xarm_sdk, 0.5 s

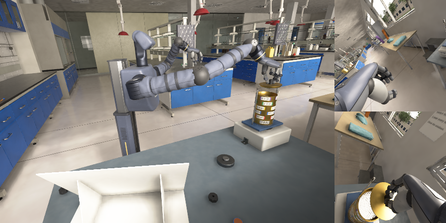R 776 -126 363, 11 -2 -99, 98 -19 11, 10, tips 15 33 124, 24 58 125, 6 59 125, -10 42 56, -22 41 51. L 420 346 426, 26 5 -97, -94 -21 -26, 24, tips 15 -27 124, 21 -66 126, 4 -66 125, -13 -67 122, -27 -69 109. Base. Camera 337 -1061 574, -12 92 -38, 99 11 -5
right.set_servo_cartesian([776.5, -125.8, 362.6, 173.8, -0.1, 79.2])
right.set_gripper_position(91)
right.move_thumb(15.3, 33.0, 124.1)
right.move_index(23.8, 57.9, 125.1)
right.move_middle(6.5, 58.6, 125.3)
right.move_ring(-10.0, 42.3, 56.1)
right.move_little(-21.7, 41.1, 50.8)
left.set_servo_cartesian([419.8, 345.7, 426.3, -164.9, -0.4, -77.8])
left.set_gripper_position(214)
left.move_thumb(15.1, -27.2, 124.1)
left.move_index(21.1, -66.4, 125.6)
left.move_middle(4.3, -66.3, 124.9)
left.move_ring(-12.6, -66.6, 121.8)
left.move_little(-27.3, -68.9, 109.2)
base.move(0.0, 0.0, 0.0)

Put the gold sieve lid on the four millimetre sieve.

right.set_servo_cartesian([775.2, -108.6, 325.4, 173.8, -0.1, 79.5])
right.set_gripper_position(0)
right.move_thumb(16.1, 45.2, 120.5)
right.move_index(22.8, 53.0, 123.5)
right.move_middle(6.1, 51.8, 122.4)
right.move_ring(-10.2, 42.5, 56.0)
right.move_little(-21.3, 41.1, 50.7)
left.set_servo_cartesian([419.7, 344.7, 426.8, -164.8, -0.3, -77.8])
left.set_gripper_position(215)
left.move_thumb(15.3, -26.5, 124.1)
left.move_middle(4.4, -65.8, 124.8)
left.move_ring(-12.6, -66.3, 121.6)
left.move_little(-27.4, -69.5, 109.2)
